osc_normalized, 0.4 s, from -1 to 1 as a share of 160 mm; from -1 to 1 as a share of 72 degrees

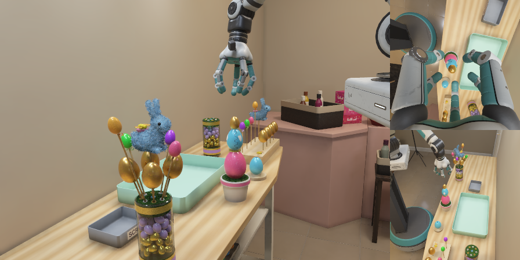R 467 -245 390, 13 22 -97, 46 -88 -14, 66, tips 0 -47 147, 36 -12 147, 22 31 147, -22 31 147, -36 -12 147. Base. Camera 462 848 507, 12 -97 -22, -99 -11 -4

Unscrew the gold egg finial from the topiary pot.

[0.050, 0.064, -0.083, -0.118, 0.071, 0.013, 0.55, 0.000, 0.056, -0.013, -0.061, 0.016, -0.023, -0.035, -0.051, -0.026, 0.035, -0.051, -0.026, 0.061, 0.016, -0.023, 0.000, 0.000, 0.000]
